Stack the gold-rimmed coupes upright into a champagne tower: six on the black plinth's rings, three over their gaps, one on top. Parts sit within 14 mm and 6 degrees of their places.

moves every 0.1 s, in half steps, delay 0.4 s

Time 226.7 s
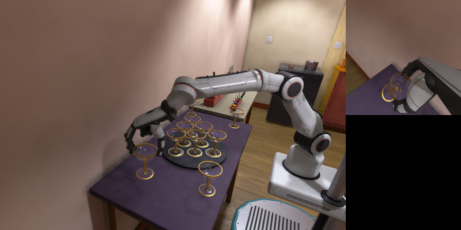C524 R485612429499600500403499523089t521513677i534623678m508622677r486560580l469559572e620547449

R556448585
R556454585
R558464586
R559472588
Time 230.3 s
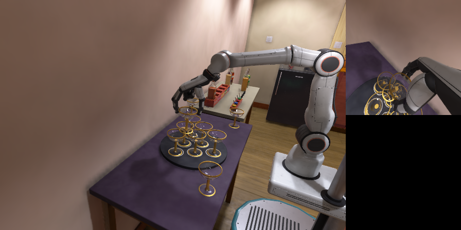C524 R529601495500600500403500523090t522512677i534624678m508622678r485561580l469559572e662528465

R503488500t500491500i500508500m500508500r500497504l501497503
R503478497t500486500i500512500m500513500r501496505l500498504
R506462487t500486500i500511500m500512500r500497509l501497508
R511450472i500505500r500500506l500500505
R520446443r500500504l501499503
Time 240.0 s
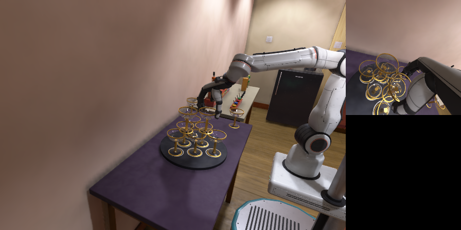C524 R555600495500600500447500585096t521508677i534626678m509625678r486561580l469559573e680527461

R498456561498506499500r500500503l500500502
R497462584498510499500l501500502
R496472600500510500500r500500503l501500502
R497482605502510501500r500500503l501500502
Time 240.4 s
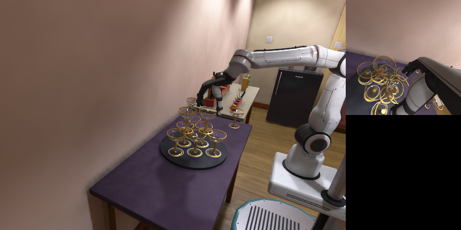C524 R555595498500600500447500585121t521495677i534638678m509638678r486559587l469557579e680527461

R497490605502510501500r500500503l500500502
R497496605503510500500l500500502
R497500605503510500500r500499502l500499502
R497506605503510503500
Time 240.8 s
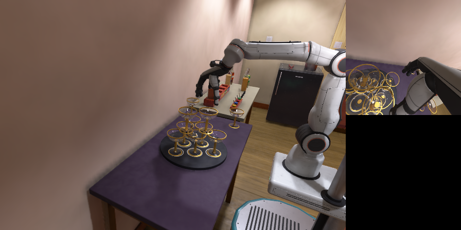C524 R554588519500600499454501589124t521494676i534639678m509639678r486558590l469557581e673527462

R497512605503510503500l501499501
R497516602503510500500l501500501
R497522602503512500500
R496528600503512503500
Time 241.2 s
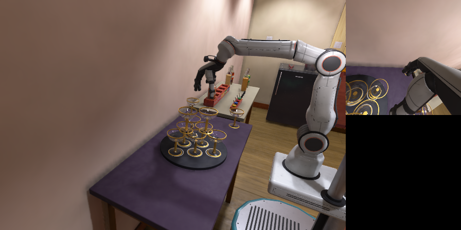C524 R554587539501600498459502591124t521494676i534639678m509639678r486558593l469556584e666528465

R496532600503510503500
R498534598504510501500
R498538598503510500500
R498542595502510501500
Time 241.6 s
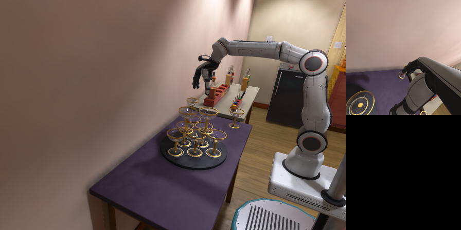C524 R553593564500600498468502595124t521494676i534639678m509639678r486557593l470556585e653531476

R496546594503510503500
R496548591504510501500
R496550591504510501500
R496552588503510503500
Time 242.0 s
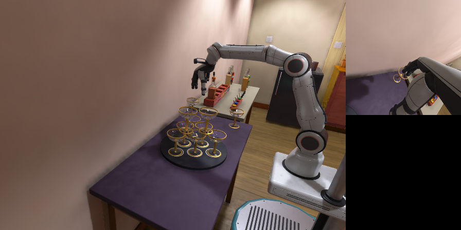C524 R552599583501600498473502596124t521494676i534639678m509639678r486557593l470556585e646535485

R495554585502510501500
R497554587503512500500
R495550577504510501500
R496538560503508503500
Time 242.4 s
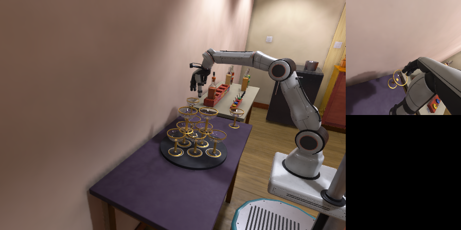C524 R552610603501600499480501598124t521494676i534639678m509639678r486557594l470556585e637544498

R496526541
R498516527
R500506513503502500500
hold
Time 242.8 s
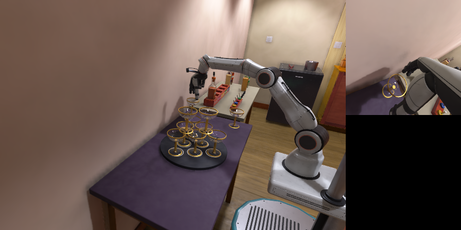C524 R551622622500600498488502599124t521494676i534639678m509639678r486557594l470556585e629560513

hold
hold
hold
hold
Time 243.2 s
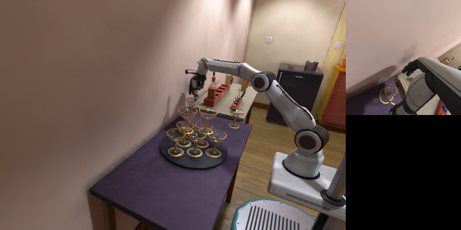C524 R551625626500600499490501599124t521494676i534639678m509639678r486557594l470556585e627564516

R500498497
R500498494
hold
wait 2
R503516497t500506500i499494500m500494500
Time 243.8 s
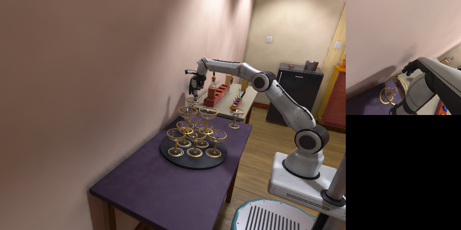C524 R550625626500600500490501599124t521494676i534639678m509639678r486557594l470556585e627564515

R502534494t500512500i499489500m500489500
R502542494t500512500i500488500m500488500
R503534497t500512500i500488500m500488500
R503522497t500505500i500498500m500497500l500500499
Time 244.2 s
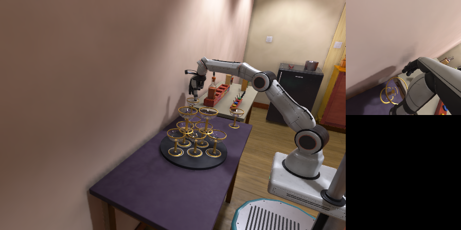C524 R550625626500600500490500599124t521494676i534639678m509639678r486557593l470556585e627563515

R503510497t501517500i499492500m500492499r500500497l500500497
R501502498t502530498i499487500m500487498r500500496l501500496
Rt502537496i499482500m500483498r500500496l501501496
Rt501530497i499484500m500485498r500500496l501501496
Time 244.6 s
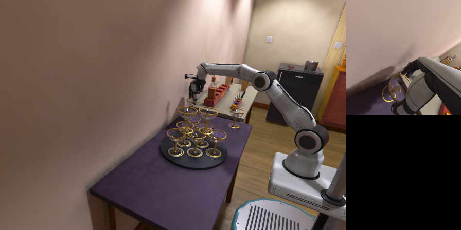C524 R551634625500600499490501599094t521509677i534624678m509624678r486557594l470556585e627563515

Rt501528497i499483499m500484498r500500496l501501497
Rt501522498i499487499m500487499r500501496l501501497
Rt501517499i499489500m500490499r500501496l500501497
Rt501514499i499492500m500492499r500501496l500501497
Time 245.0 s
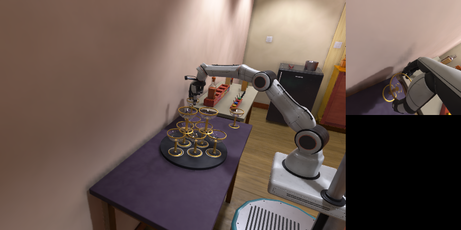C524 R551634625500600499490501599088t521514677i534624678m509623677r486557589l470556580e627563515

Rt501511500i500494500m500494500r500501496l500501497
Rt501509500i500495500m500495500r500501497l500501497
Rt501508500m500496500r499501497
R501498498t501509500m500495500r499502498
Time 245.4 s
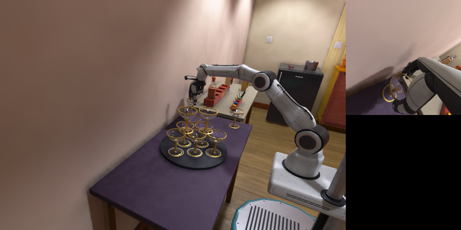C524 R551634625500600499490501599089t521512677i534623678m509622678r486558584l470558576e627563515

R501490496t501514499i499492500m500493499
R501478493t501516499m500492499r500502499
R498460480502494501500i499491500
R499444465502488501500
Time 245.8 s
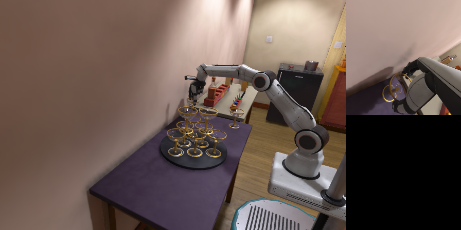C524 R551634625500600499490501599090t521511677i534623678m509623678r486559580l469559573e627563515

R497432445500478500500
R496428428500470500500
R494428418500468500500
R493432415499466502500
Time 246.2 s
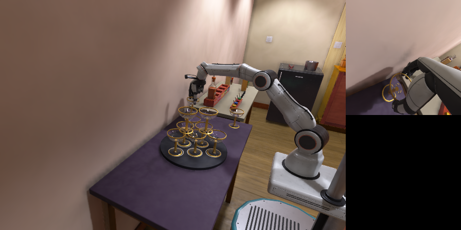C524 R550629622500600500487500599089t522512676i534623678m509622678r486561580l469559573e629558511

R493436415497466500500
R495438414497466500500
R492442411497466500500
R493444410497468500500
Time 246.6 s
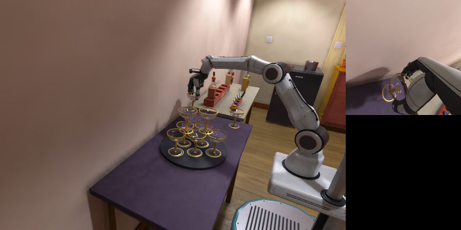C524 R549617609500600501469499595089t522512676i534622678m509622678r486561580l469559573e635548503

R494450408497468500500
R494454405497466500500
R492460401497466500500
R494466400497466500500
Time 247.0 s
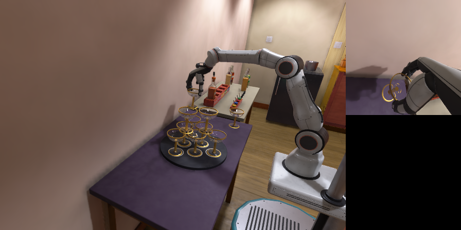C524 R547603588500600501443500582089t522512676i534622678m509622678r486561580l469559573e645537490

R492472398497466500500
R492478398497466500500
R492486396497466500500
R492494396497466500500
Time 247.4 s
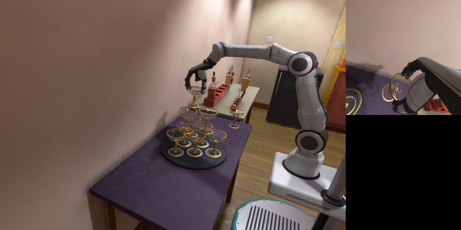C524 R546595570500600501427499568089t522512676i534622678m509622678r486561580l469559573e651533482

R493498394496466499500
R493500397496466499500
R493502407497470500500
R494506421497474500500
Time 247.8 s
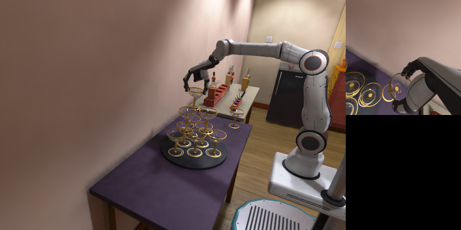C524 R544590548500600501412499547089t522512676i534622678m509622678r486561580l469559573e658530474

R497510442497480500500
R497510463497486500500
R500506484
hold
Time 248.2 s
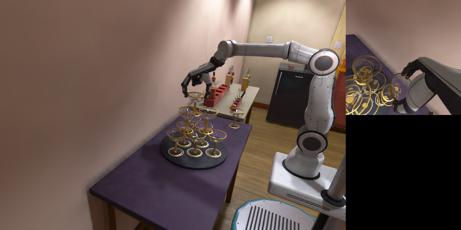C524 R541591525500600501403500522089t522512676i534622678m509622678r486561580l469559573e664528468

R500498500497500500500
hold
hold
hold
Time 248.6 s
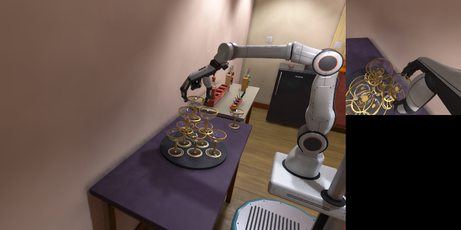C524 R541593518500600501401500514089t522512676i534622678m509622678r486561580l469559573e664528467

hold
hold
hold
R504498501
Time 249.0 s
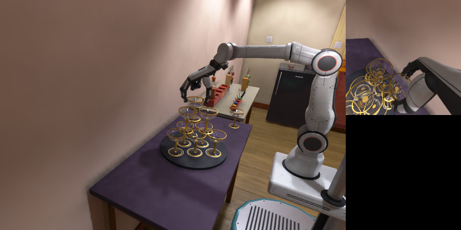C524 R540593518500600500401500514089t522512676i534622678m509622678r486561580l469559573e664528468

hold
R504496501
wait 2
R503508500501500498500
R503520500504500498500
R503526500504500498500
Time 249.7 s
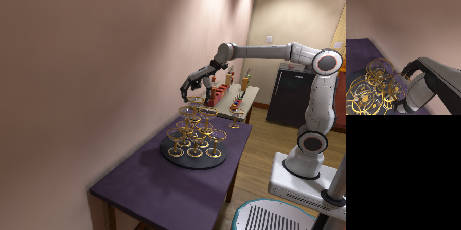C524 R541593518500600500401500514089t522512676i534622678m509622678r486561580l469559573e664528467

R504522498t500516499
R503516500
R503508500
R503504500
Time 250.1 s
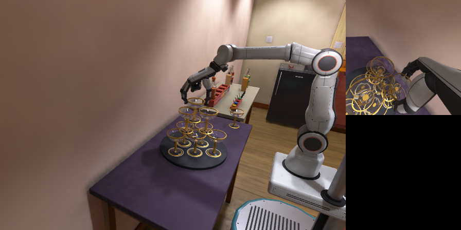C524 R541596518501600502401501514089t522512676i534622678m509622678r486561580l469559573e664528467

R503502500
hold
hold
hold
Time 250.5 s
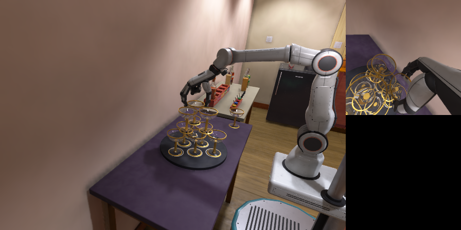C524 R541600518502600502401502514089t521512676i534622678m509622678r486561580l469559573e664528467

R502498501t500508500i500496500m500496500
Rt500501500i500499500m500499500
Rt500499500i500501500m500501500
Rt500499500i500502500m500502500
Rt500498500i500503500m500503500
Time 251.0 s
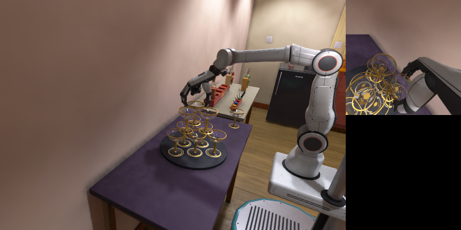C524 R541600518502600502401501514089t521512676i534622678m509622678r486561580l469559573e664528467

R503494500t500498500i500503500m500503500
R503488500t500491500i500508500m500508500r500500504l500499502
R506478502t500487500i500512500m500512500r500498505l501497508
R515464510500502500500t500487500i500511500m500512500r500497510l500499506
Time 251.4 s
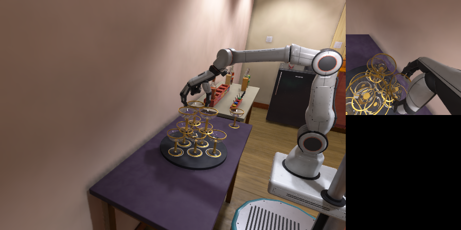C524 R541600518502600502401501514094t521509676i534625678m509625678r486561580l469559573e664528467

R528454519500504500500m500507500l500499503
R551452539500508500500r500500505l500500502
R574458558500510500500r500500503l501500502
R589472568498512499500r500500503l501500502
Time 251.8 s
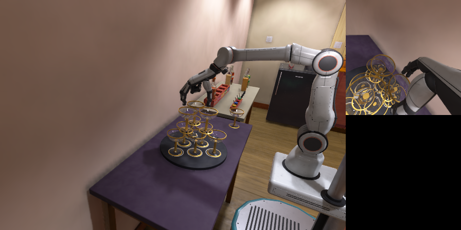C524 R542597519502600502401501514115t521499677i534635678m509635678r486559584l469557577e664528467

R591488570498512499500l500500502
R591500570500512500500r500499502l500500502
R592510571500514500500l500500502
R589520568500514497500
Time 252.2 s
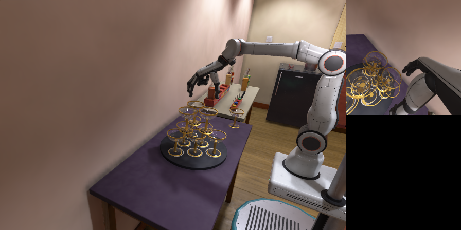C524 R557587530501600502402501521124t521494676i534639678m509639678r486558592l469557581e671527464

R587530567500512497500l501499501
R586540566500512497500l501499501
R586546566500512497500
R583552563501514498500l500500501
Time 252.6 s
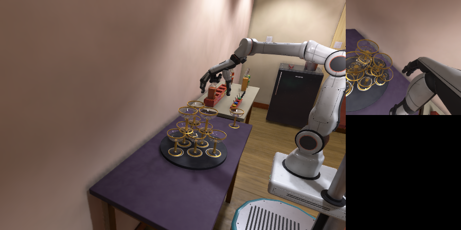C524 R576589545500600501405500531124t521494676i534639678m509639678r486557594l469557583e676527460

R581558562501514498500l500500501
R578562559501512498500
R574564558500512497500
R573566557500514497500
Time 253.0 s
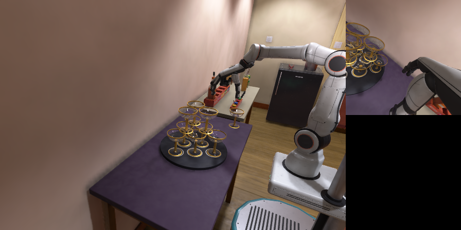C524 R594598559500600500408500539124t521494676i534639678m509639678r486557594l470556584e676527460

R571568553501512498500
R563560546501510498500
R551550539501510498500
R535536527
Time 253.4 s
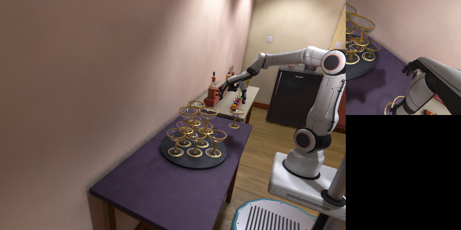C524 R610612571500600499412500548124t521494676i534639678m509639678r486557594l470556585e674527464

R521522515501504498500
R510510506
hold
R500500500
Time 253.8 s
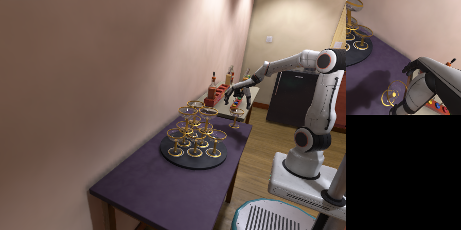C524 R622623580500600499416500554124t521494676i534639678m509639678r486557594l470556585e673528471

hold
hold
hold
R500498497
hold
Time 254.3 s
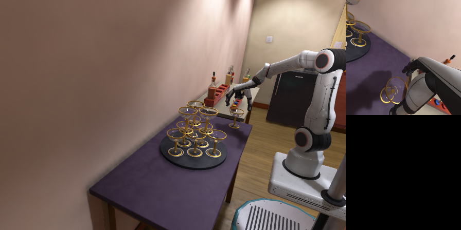C524 R623625581501600500416501554124t521494676i534639678m509639678r486557594l470556585e673528471

R498500499
hold
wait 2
R498516499t500506500i500494500m500494500
R498534499t500512500i500489500m500489500
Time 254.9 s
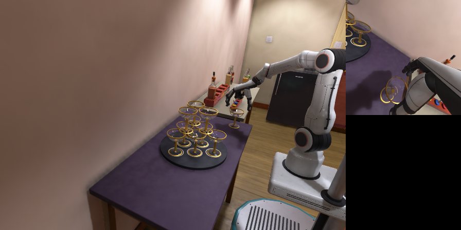C524 R623625581501600500416501554124t521494676i534639678m509639678r486557594l470556585e672528471

R498544499t500512500i500488500m500488500
R500538500t500512500i500488500m500488500
R500524500t500505500i499497500m500497500l500500499
R500510500t501518500i499492500m500492499r500501497l501500497
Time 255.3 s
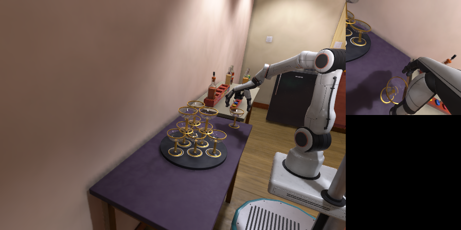C524 R622629581501600499416501554112t521499677i534633678m509633678r486557594l470556585e672528473

Rt500501500i500499500m500499500r500501500l501500500
Rt500514500i500491500m500492499r500501498l501500499
Rt501526498i499484499m500485498r500500496l500501497
Rt502531497i499483499m500484498l501500496
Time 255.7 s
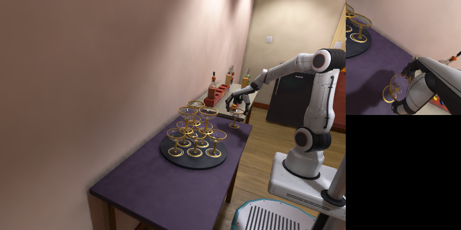C524 R622634581501600500416501554092t521510677i533624678m509624678r486557593l470556584e672528475

Rt502529497r499500496l501501496
Rt501522499i499488500m500489499r499500496l501501497
Rt501516499i499491500m500491499r500501496l500501497
Rt501512500i499493500m500493500r500501496l500501497
Rt501509500i499494500m500495500r500501496l500501497
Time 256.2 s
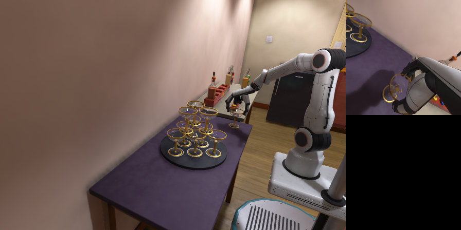C524 R622634581501600500416501554089t521512677i534622678m509622677r486557589l470556580e672528475

Rt501508500i499495500m500496500r500501496l500501497
Rm500495500l500501497
R498492496t501514499i499492500m500493499r499502498
R494478492t500516499i499491500m500492499
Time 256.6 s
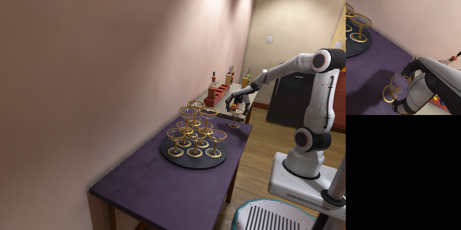C524 R622634581501600500416501554090t521511677i534622678m509622678r486558584l470558576e672528475

R483460483t500517499r499502499
R472444474r500502499
R459428459
R449420449
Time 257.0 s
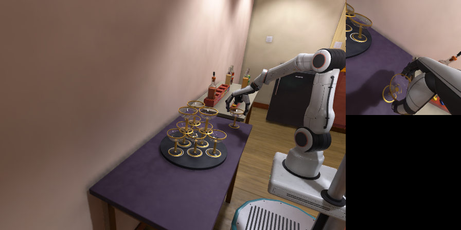C524 R622634581501600500416501554090t522510677i534622678m509622678r486559581l469559573e672528475

R444420442
R442422442
R439424440499500502500
R439424440
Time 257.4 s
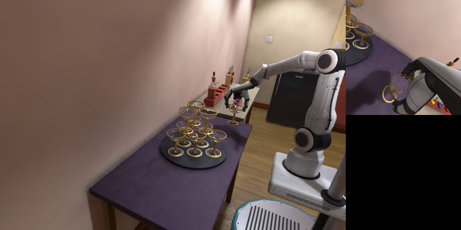C524 R616623575501600500416501554090t521511676i534622678m509622678r486561580l469559573e673527467

R439426440
R439428440
R439428440
R439426440
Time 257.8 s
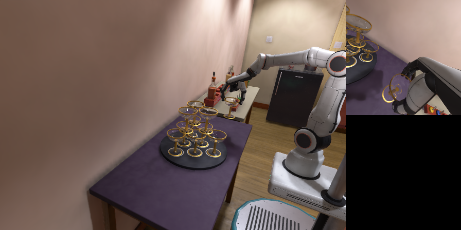C524 R602605561501600500416500555090t521511676i534622678m509622678r486561580l469559573e678527454

R439428440
R437428438
R437430438
R437430438
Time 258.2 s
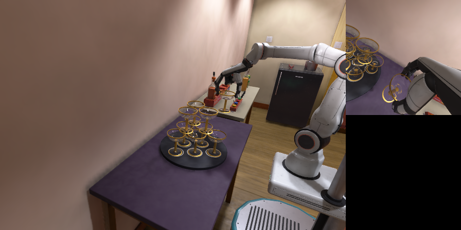C524 R588589548501600500416500555090t521511676i534622678m509622678r486561580l469559573e682528452

R437430438
R437430438
R436434437
R436440437
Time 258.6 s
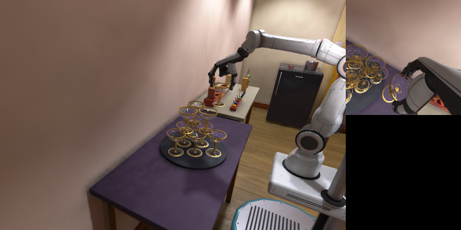C524 R575574535501600500416500555090t521511676i534622678m509622678r486561580l469559573e682528455

R429464432
R431492430
R437520435
R448532447
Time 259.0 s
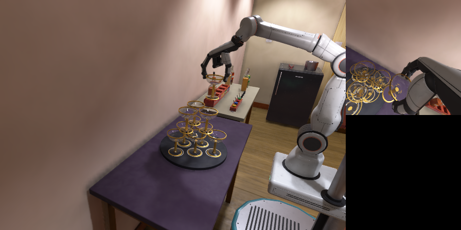C524 R562561523500600500416500555090t521511676i534622678m509622678r486561580l469559573e678527459

R463532463
R477522478
R491510489t502517500
R500502497
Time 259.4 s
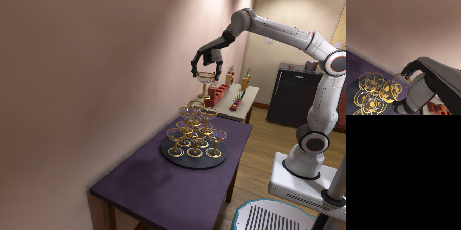C524 R546559507501600500416500555090t521511676i534622678m509622678r486561580l469559573e669527463

hold
hold
hold
hold
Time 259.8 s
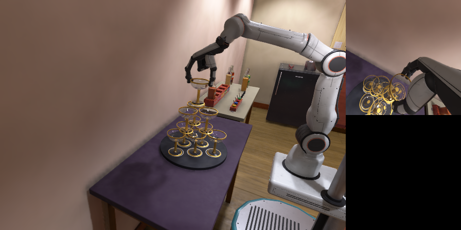C524 R541564502500600500416500555090t522511676i534622678m509622678r486561580l469559573e668527463

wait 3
R504498501
Rt500516499
hold
hold
R504508501
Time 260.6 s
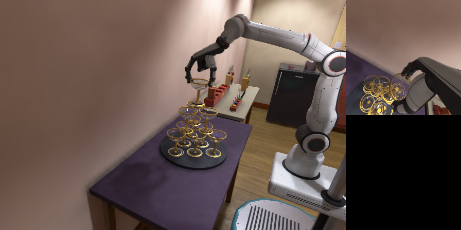C524 R541564502500600500416500555090t522511677i534622678m509622678r486561580l469559573e668527463

R506518502
R506522502
R504522501
R503516500
